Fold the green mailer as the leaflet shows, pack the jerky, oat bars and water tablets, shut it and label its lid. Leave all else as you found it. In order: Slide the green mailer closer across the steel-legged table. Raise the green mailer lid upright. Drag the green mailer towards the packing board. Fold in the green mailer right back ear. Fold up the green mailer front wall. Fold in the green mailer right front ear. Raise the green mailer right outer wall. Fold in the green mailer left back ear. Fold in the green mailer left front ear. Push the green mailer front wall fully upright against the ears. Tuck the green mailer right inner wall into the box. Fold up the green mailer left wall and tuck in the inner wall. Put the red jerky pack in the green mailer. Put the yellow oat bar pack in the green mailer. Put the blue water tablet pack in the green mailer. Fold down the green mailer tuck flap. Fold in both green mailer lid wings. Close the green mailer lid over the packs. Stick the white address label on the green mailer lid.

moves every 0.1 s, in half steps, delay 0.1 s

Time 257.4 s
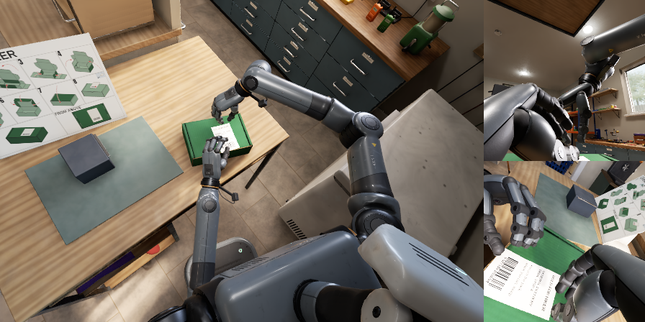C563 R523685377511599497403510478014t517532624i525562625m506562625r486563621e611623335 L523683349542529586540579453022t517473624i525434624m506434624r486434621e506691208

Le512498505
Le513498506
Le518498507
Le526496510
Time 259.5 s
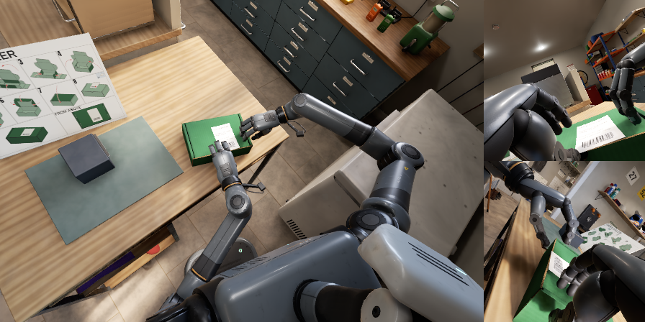C563 R548694364467594491409466477030t517524624i526570625m506570625r485570621e644630317 L521687344490569572543568441030t517476624i526430624m506430624r485430621e491693221

R500508500 L501524511504492501500e477498530
L498516511e482498524
R500508500 L499510507e488498514
Le495500506
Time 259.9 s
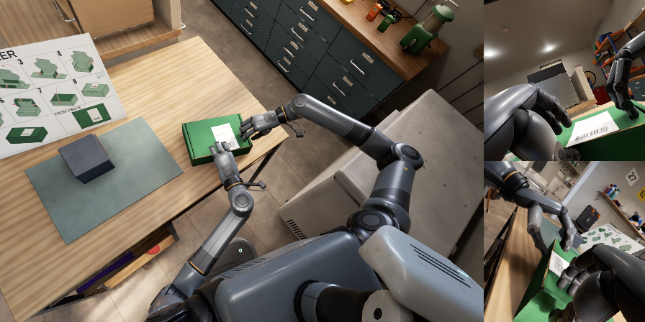C563 R548694364466594492409465477030t517524624i526570625m506570624r485570621e644630317 L521691346487567573545570444030t517476624i526430624m506430624r485430621e487692226

hold
hold
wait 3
L501498498
L501496496
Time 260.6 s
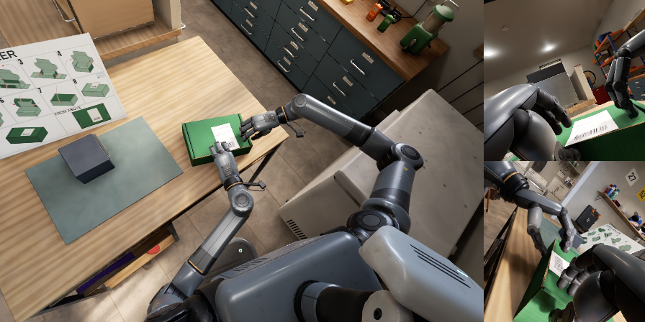C563 R548694364466594492409465477030t517524624i526570625m506570624r485570621e644631317 L521691346487567573545570444030t517476624i526430624m506430624r485430621e487692226

Rm500499501
hold
hold
L496502507e494498510
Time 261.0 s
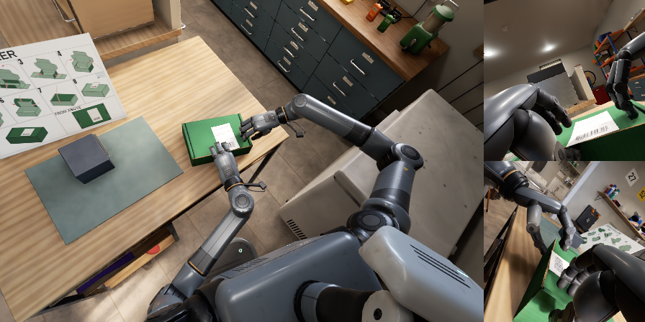C563 R548694364466594492409465477030t517524624i526570625m506570624r485570621e644631317 L522690345487567573545570444030t517476624i526430624m506430624r485430621e487692225

L492502515e486496519
L494500513e484496521
L496496510e484496518
Rm500500501 L498494506e486496517
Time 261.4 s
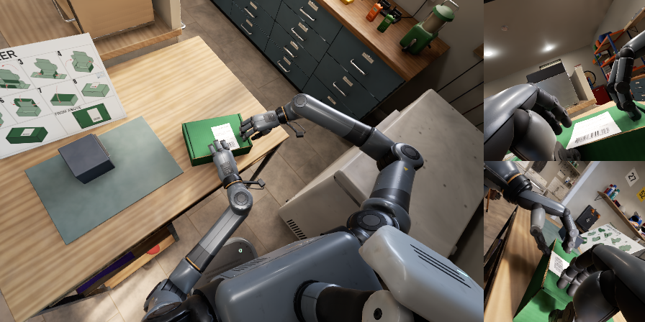C563 R548694364466594492409465477030t517524624i526570625m506570625r485570621e644630317 L521690348487567573545570444030t517477624i526430624m506430624r485430621e483692229

L499492504e486496517
L499492504e487496515
L499492504e488496514
L499492504e494496510
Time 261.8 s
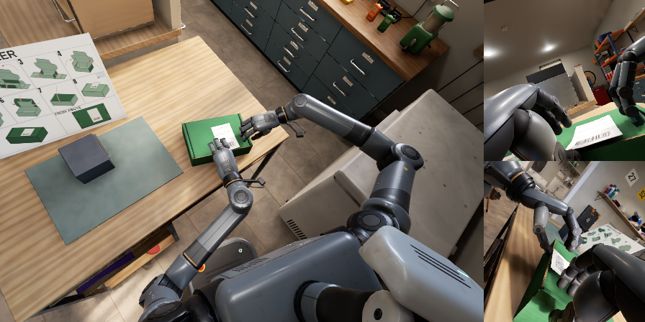C563 R548694364466594492409465477030t517524624i526570625m506570625r485570621e644630317 L520688348487567573545570444031t517478624i526430624m506430624r485430621e480691232

L499492504t500498500e499498507
L499492507t500499500
L499492510
L499496513
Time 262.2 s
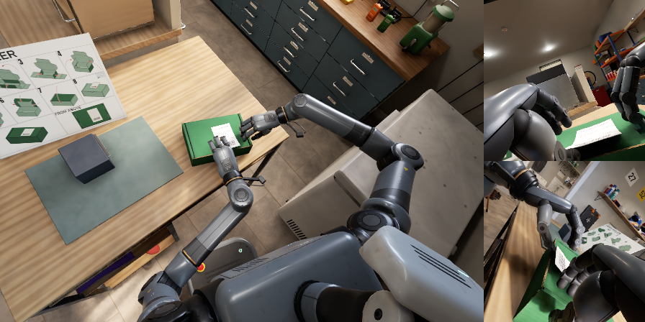C563 R548694364466594492409465477030t517524624i526570625m506570625r485570621e644630317 L520686350487567573545570444030t517476624i526430624m506430624r485430621e480690234

L500498516
L500498516
L501500514
hold
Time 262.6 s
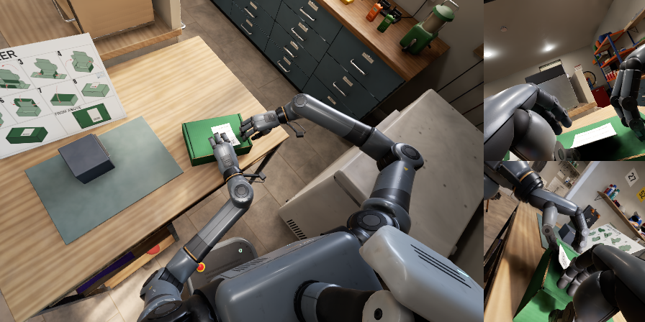C563 R548694364466594492409465477030t517524624i526570625m506570625r485570621e644630317 L520686353487567573545570444030t517476624i526430624m506430624r485430621e481690236

hold
hold
L501502498504500501500t500499500r500502500
L504502498509500502500t500496499i500501500m500501500r500505500
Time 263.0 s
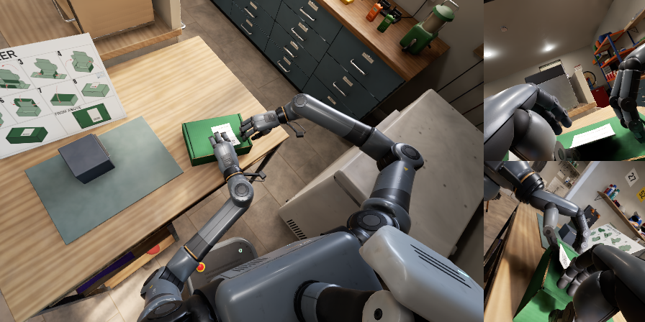C563 R548694364466594492409465477030t517524624i526570625m506570625r485570621e644630317 L521686353487566574545571445030t517476624i526430624m506430624r485430621e481690236

L505504497512500505500t500498500m500502500r500502500
L507504498516502506500t500496500i500504500m500505500r500505500
L507506498516502506500t500497500m500505500
L505506497514502505500t500496500i500504500m500505500r500505500
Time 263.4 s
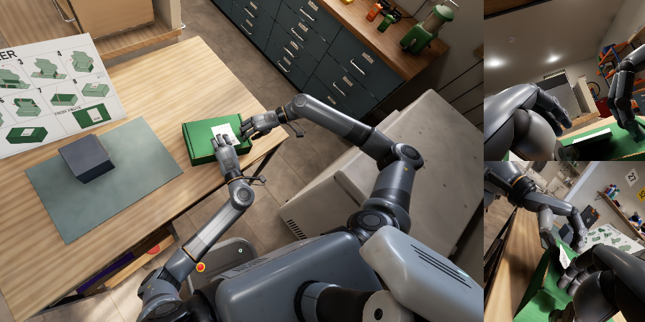C563 R548694364466594492409465477030t517524624i526570625m506570625r485570621e644630317 L522686352485557581541578453022t517472623i525433624m506434625r486435621e479690236

L504504498509502502500t500496500i500504500m500504500
Rm500499500 L503502500504500501500i500504500
Rm500499500 L502500501502500501500t500499500i500501500m500501500
Rm500500501 Lt500497500i500501500m500502500
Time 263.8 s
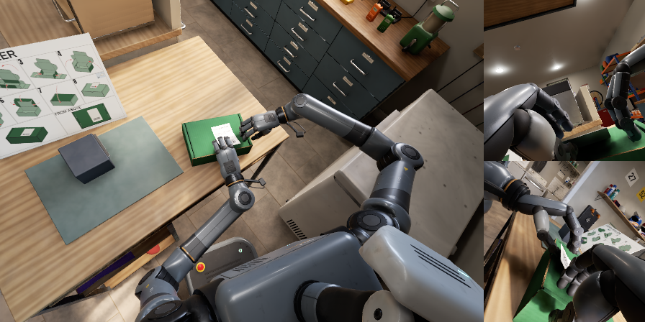C563 R548694364466594492409465477030t517524624i526570625m506570624r485570621e644630317 L523686352485553584540581456015t517469623i525437624m506438625r486438621e478689237

Rm500500501 L499502502t500499500m500501500
Lt500497499i500502500r500505500
Lt500497500i500504500m500504500
Lt500496500i500504500m500505500r500505500
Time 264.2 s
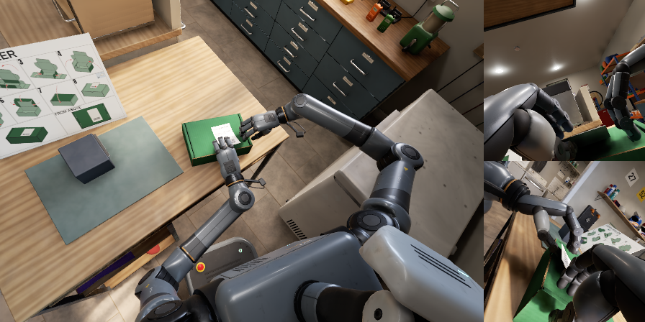C563 R548694364466594492409465477030t517524624i526570625m506570625r485570621e644630317 L523687352485553584539581456010t517466623i525439624m506440625r486442621e478689237

L499500502i500504500m500505500r500505500
Lt500497500i500504500m500505500r500505500
Lt500496500i500504500m500505500r500504500
Li500505500
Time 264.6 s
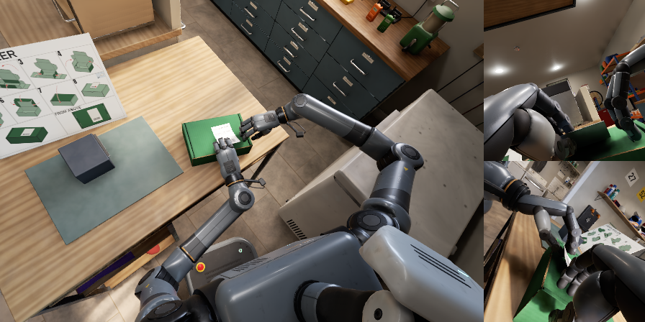C563 R548694364466594492409465477030t517524624i526570625m506570625r485570621e644630317 L523686352485553583539581456001t517462623i524444625m506446625r487447621e478689237

Rm500500501 Lt500496500i500505500
Rm500499500 Lt500499500i500501500r500502500
Rm500499500 Lt500496499i500501499m500502499r500504500
Rm500499500
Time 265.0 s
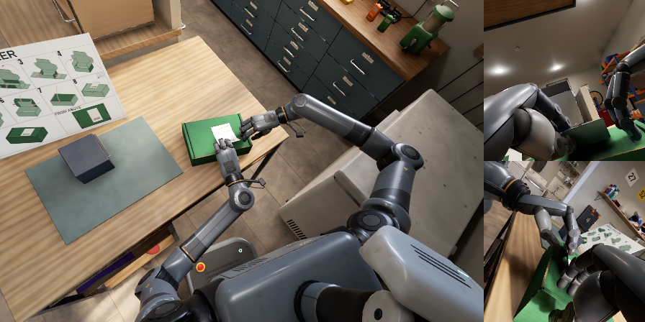C563 R548694364466594492409465477030t517524624i526570625m506570624r485570621e644630317 L523686352485553583539581456000t517461624i524445625m506447625r487449621e478689237

R501508498m500500501 Lt500495499i500503499m500503499r500503500
Li500504499
hold
hold
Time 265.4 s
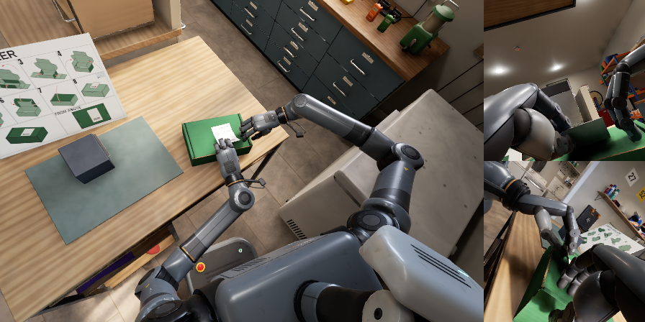C563 R548694364466594492409465477030t517524624i526570625m506570625r485570621e644630317 L523686352485553583539581456000t517461624i524446625m506448625r487452621e478689237

L498492509498500499500t501494498m500503499
L495480514494500498500t501492497i500505498m500504498
L493472520491500498500
L492470525491500498500
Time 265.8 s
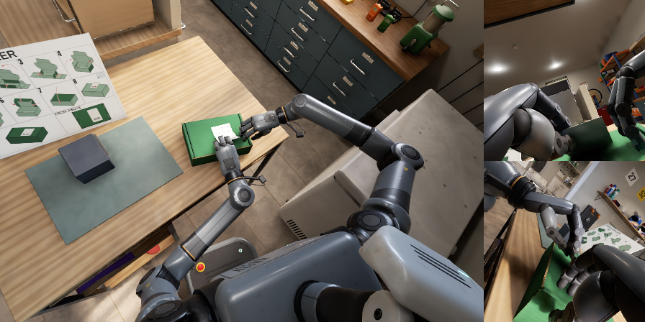C563 R548694364466594492409465477030t517524624i526570625m506570625r485570621e644630317 L522683354485556581541579453000t517460624i524447624m506448625r487452621e479689238

L492472525490500496500e496492529
Rm500499500 L494474522490500496500e484486539
L496472520493500496500e481484540
L497470516494500498500e481484537
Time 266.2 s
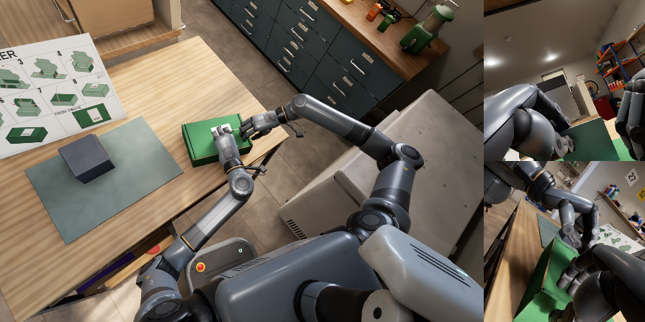C563 R548694364466594492409465477030t517524624i526570625m506570624r485570621e644630317 L520678359487562577543574448000t516462624i524447624m506449625r487452621e477687245

Rm500500501 L495468512e488488526
L495476512497500500500t502493498i500503499m500502499e497492516
L494476513500500500500t502494498i500502499
L492474515503500500500
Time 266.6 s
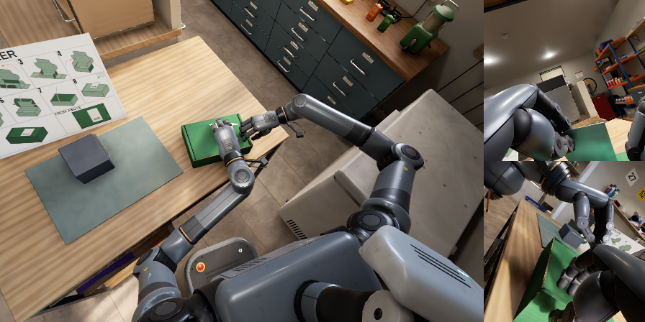C563 R548694364466594492409465477030t517524624i526570625m506570624r485570621e644630317 L519671362487564576543573446000t517461623i524447624m506449625r487452621e476685250

L491476516506500502500
Rm500499501 L492478515507500504500
L495488509
hold
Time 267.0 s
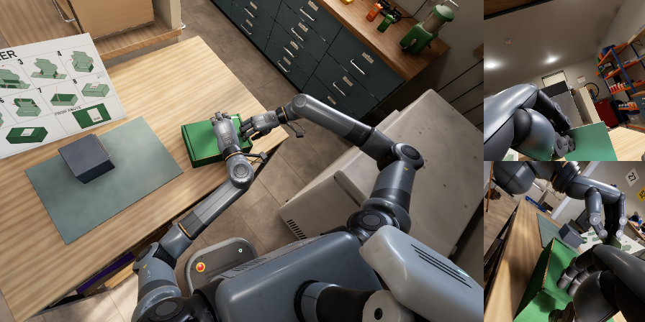C563 R548694364466594492409465477030t517524624i526570625m506570624r485570621e644630317 L518667364486560578542576449000t517461623i524446624m506449625r487452621e475684252

hold
L494512500504502493500
L490522499506504487500
L490526499505502488500
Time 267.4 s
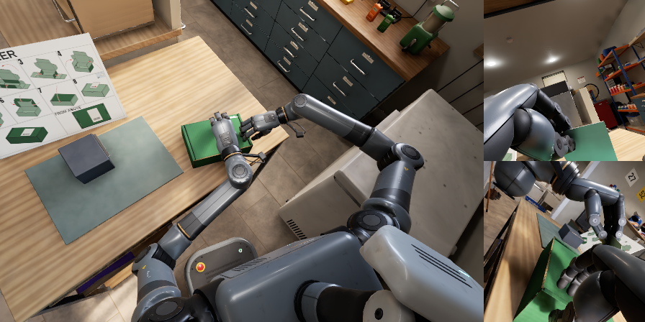C563 R548694364466594492409465477030t517524624i526570625m506570625r485570621e644630317 L517669364490559580545575450000t517461623i524446624m506449625r487452621e474684250

L494528498504502493500
L500528494
L504526490503500500500
L506528484504500501500
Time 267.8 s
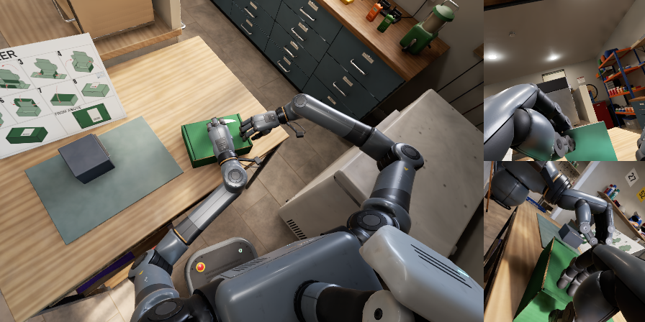C563 R548694364466594492409465477030t517524624i526570625m506570625r485570621e644630317 L517674363493557582547574452000t517461623i524446624m506449625r487452621e473685247

L508530478506500502500
L507532480507500504500e488502487
L506534481507500504500
L505532488506500502500
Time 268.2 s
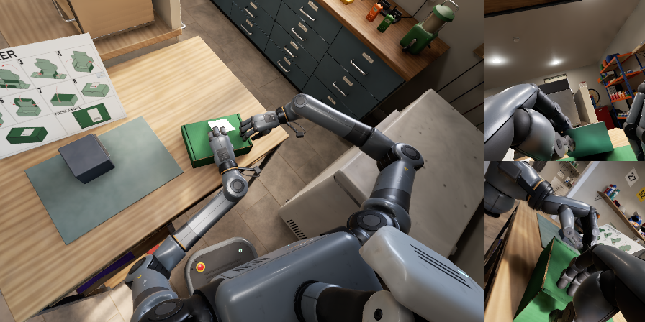C563 R548694364466594492409465477030t517524624i526570625m506570625r485570621e644630317 L518681358491552585545578456000t517461623i524446624m506449625r487452621e471686243

Rm500500501 L504530493504500501500
L502528494504500501500
L501526496
L500516497
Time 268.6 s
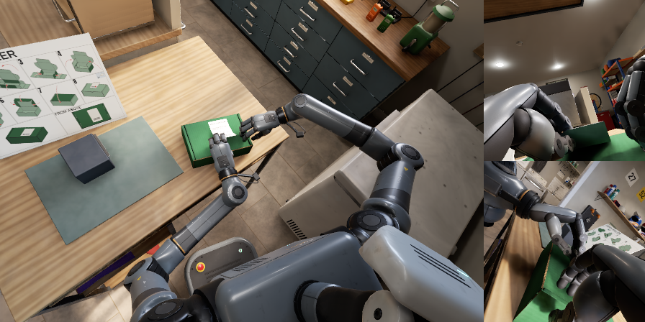C563 R548694364466594492409465477030t517524624i526570625m506570625r485570621e644630317 L519687357491550586544580459000t517461623i524446624m506449625r487452621e471686242

L500506500500500500500
hold
hold
R499492502500496494500
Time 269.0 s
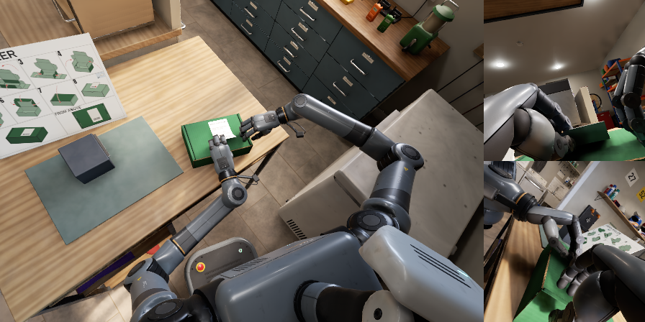C563 R548694364466594492409465477030t517524624i526570625m506570625r485570621e644630317 L519688356491550586544580459000t517461623i524446624m506449625r487452621e471686242

R496476505502492489500t500504500i500497500m500497500r500496500
R488466511503494484500t500506500i500495500m500493499r501494500
R478466516503498479500i500495500m500493499r501494500
R448470532504502471500t500505500i499495500r500495500
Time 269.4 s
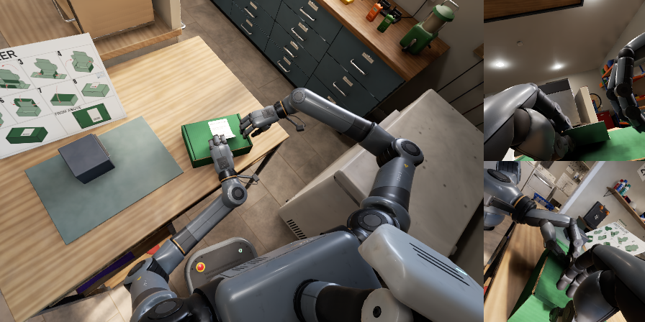C563 R546688366477597492407476473020t517529624i525566625m506564625r486565621e640627321 L519688356491550586544580459000t517461623i524446624m506449625r487452621e471686242

R424478545505504467500t500504499m500499500
R419488541505502467500t501512496i499493498m500497499
R428496528504502471500t500501500i500499500m500499500e415484540
R435506507504500477500t500498501e423486531
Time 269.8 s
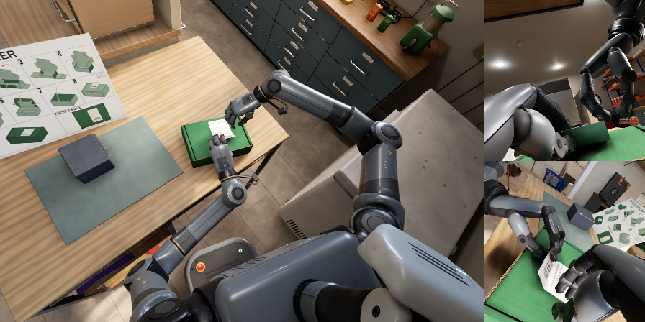C563 R531685375501600495403500474008t517537622i525560624m506561624r486562621e621624332 L519688357491550586544580459000t517461623i524446624m506449625r487452621e471686242

R444516491503500481500
R461524487502500489500
R480526493
R495528496501500498500
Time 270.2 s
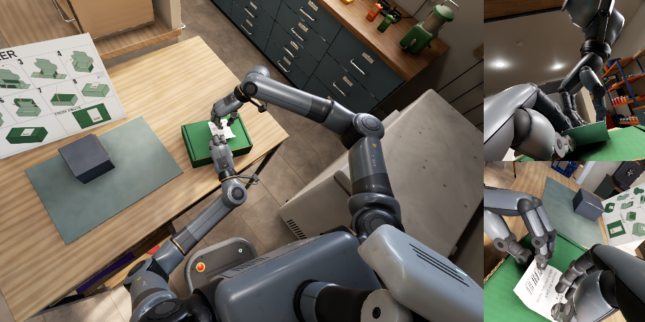C563 R522690373511599496404509474014t517532624i525562625m506562624r486562621e612625334 L519688357491550586544580459000t517461623i524446624m506449625r487452621e471686242

R501526498501500498500
R506528502501500496500
R510532504501500493500 Lt500495499i500502500
R512532505i500503501m500502501 L500498500t500498500i500501500m500501500
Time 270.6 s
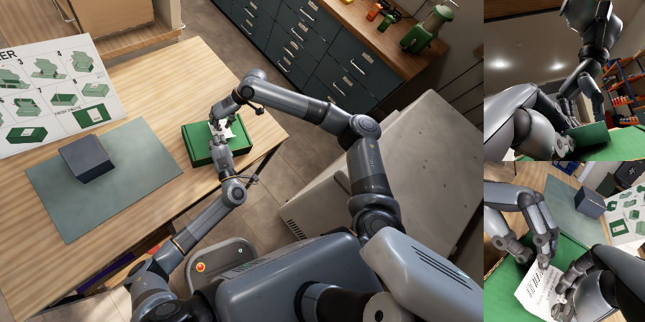C563 R522691373512599498404511474011t517532624i525559624m506560623r486562621e610625335 L519688357491550586544580459000t517461624i524447624m506448625r487452621e471686242

R512530505501500496500m500503502r500501500 L499496502t500500499i500499500m500501500
Ri500505502 L497494503t500501499i500498499m500500499r500498500
R512530505i500505502m500504503 L499492504t500498499i500501500m500502499r500501500
Ri500506502 L498492506t500497499i500499500m500500499r500499500
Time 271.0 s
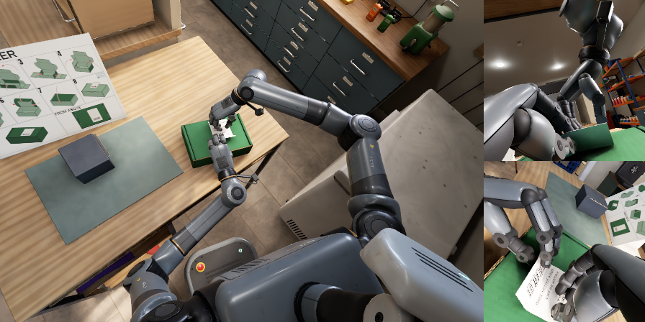C563 R522691373512599499404511474011t517532624i525559624m506560623r486562621e610625335 L518687357491550586544580459002t517465624i524446624m506448625r487452621e471686242

Rm500505503 L498492506t500499499i500497500m500497500r500497500
Ri501507503 L496494505t500505499i501490500m500488500r499487500
Rm500506504 L497494503t500509499i501489501m500487500r499484500
Ri501508503 L499498504t500508499m500489500r499487500
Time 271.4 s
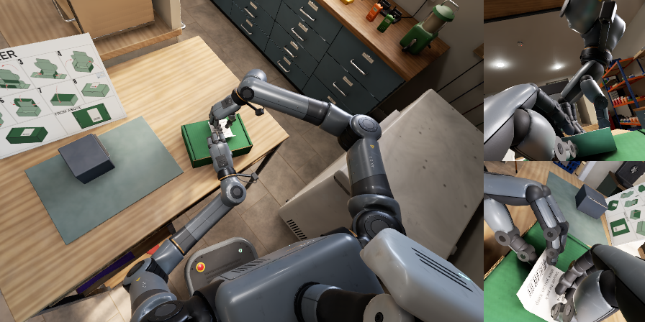C563 R522691373512599499404511474012t517532624i525560624m506561624r486563621e611625335 L518685357491549586544580459017t517472624i525438624m506439625r486442621e470686242

Lt500505498m500495500r499492500
Ri501509502m500506503 L502502501
L504502498t501500499
L507500492t501497500
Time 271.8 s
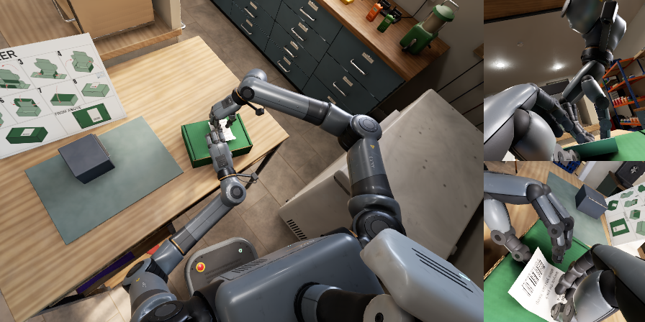C563 R522691373512599499404511474012t517532624i525560625m506561624r486563621e611625335 L518686357491549586544580459028t516479623i525435625m506434625r486434621e470686242

Ri501510502m500507504 L508500488
L508498488t502495500
Ri501511502 L508496488t502494500
Lt502494499
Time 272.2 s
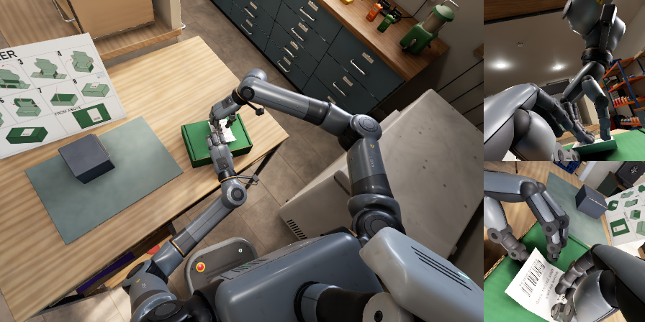C563 R522691373512599499404511474012t517532624i525560624m506561624r486563621e611625335 L518686355490549586544580459026t516477624i525435625m506434625r486434621e470686241

Ri501511502m500508504
Ri501511502 Lt500497500
Rm500507504 Lt499500501
hold
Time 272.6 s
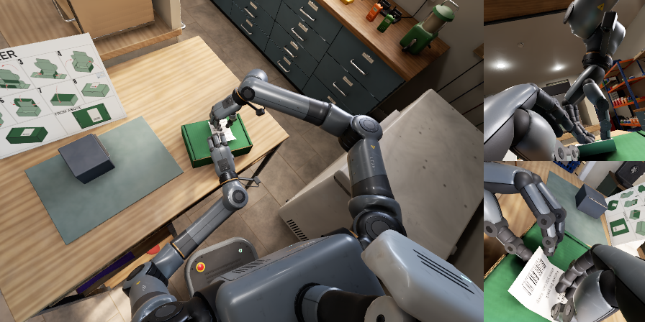C563 R522691373512599499404511474014t517532624i525562624m506562624r486563621e611625335 L519685354491549587544580459021t517472623i525435625m506434625r486434621e470687240

hold
L498506509
L498508511
hold
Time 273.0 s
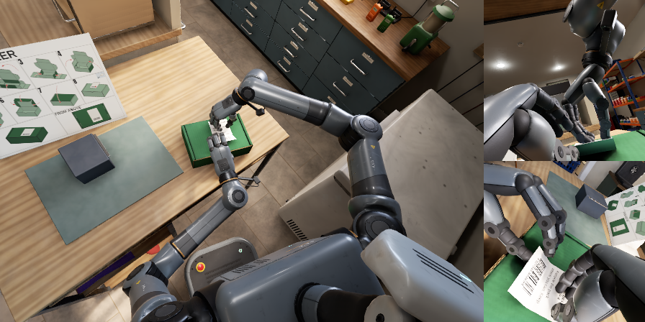C563 R522691373512599500404511474014t517532624i525562624m506562624r486563621e611625335 L519685354491549586544580459022t517473624i525435625m506434625r486434621e470687240

Rm500507505
hold
hold
L503504497
L509502487
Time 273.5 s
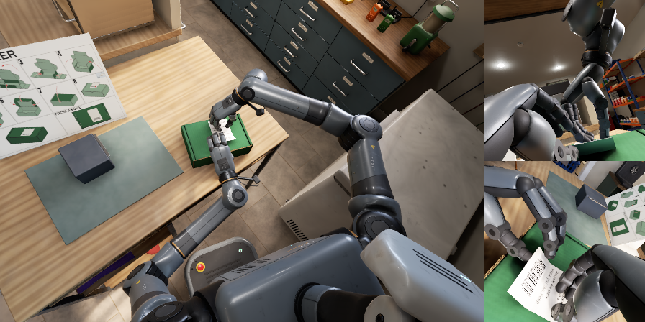C563 R522691373511599500404511474014t517532624i525563625m506561624r486563621e611625335 L519685354491549587544580459022t517473624i525435625m506434625r486434621e471687240

L508502478
R509530502i501508502 L501500474t500502500i500498500m500498500r500498500
R507520501495502496500 L482492471t500507500i501492500m500493500r499493500e476496476
R506508500496502499500m500508504 L464484468t500513500i501487500m500487500r499489500
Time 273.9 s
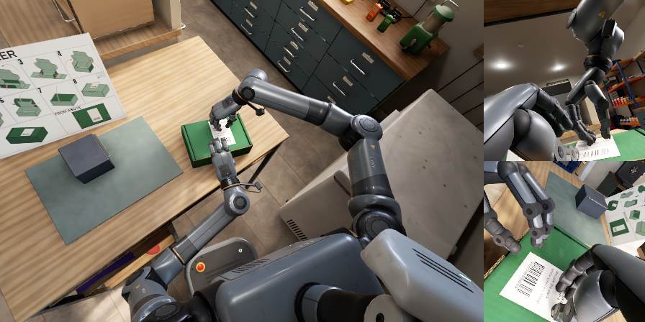C563 R522690373511599499404511474016t517532624i525566626m506562625r486563621e611625335 L519684347491550586544580459026t517475624i525432625m506432625r485431621e468687235

R504490493494500500500i500504501 L448472468t500512500i501488500m500488500r499488500
R502472483496500502500i500500501 L437462466
R509466463i499494499m500502500 L421452471
R520474446i499492498m500495497e545476488 L406446479e432460459
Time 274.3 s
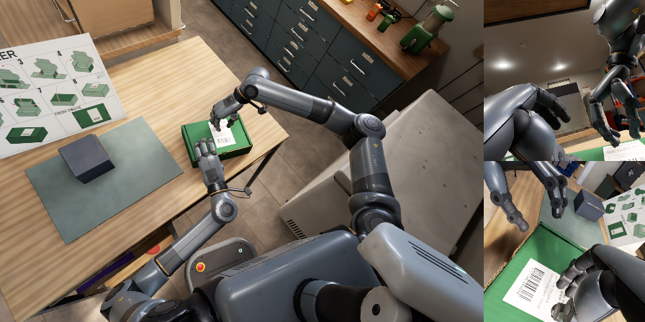C563 R523686369510599497404509474021t517532624i525568627m506569628r486563621e616623334 L505676340491550586544579458050t516486624i527420625m506420625r484420621e457683225

R523496446m500494497e543482487 L396444489e427450462
R518514455m500495497 L398446496e434446463
R511528472 L423458500e454458473
R504532490 L453474502e475474486
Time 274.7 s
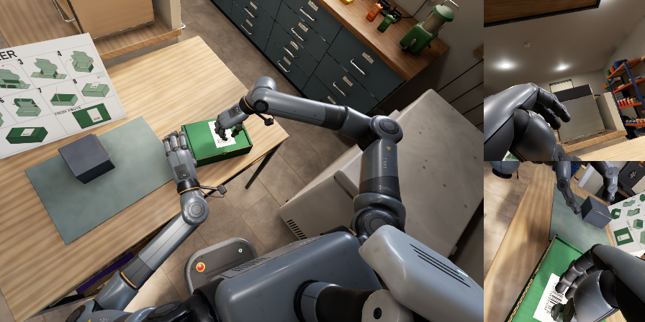C563 R527687359510599497404509475015t517532624i525562625m506563625r486563621e623621331 L484665338492550586544580458050t516487624i527420625m506420625r484420621e443672218

R503534497501500498500 L477490502
R504528501
R504518501503500497500
R507520501m500501501
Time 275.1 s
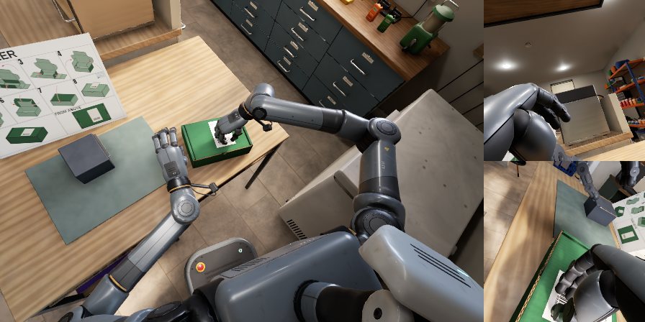C563 R527691359511599499404510475013t517532624i525561624m506561624r486563621e623623331 L482663338491550586544580459050t516487624i527420625m506420625r484420621e442670217

hold
R509520502500500497500m500502502
Ri500502501
R509514502m500503502
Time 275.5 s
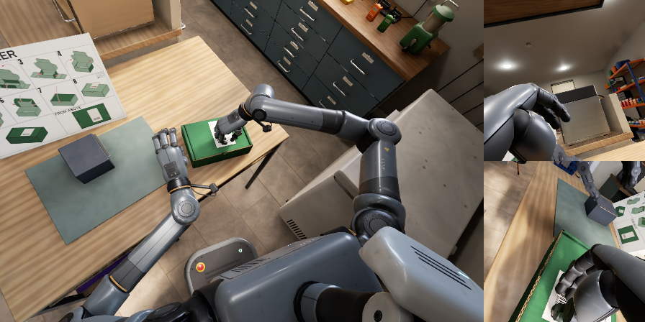C563 R527692359510599500404510475013t517532624i525561624m506560624r486563621e623623331 L481663338491550586544580459050t516487624i527420625m506420625r484420621e442671217

R509492502496500502500i500502501 L502502504
R510466504496500507500t500497500i500505501m500506502r500502500
R520446507498502511500t500492500i501509500m500510501r499508500
R540442509498502511500t500487500i501512500m500513500r499511500 L500498497
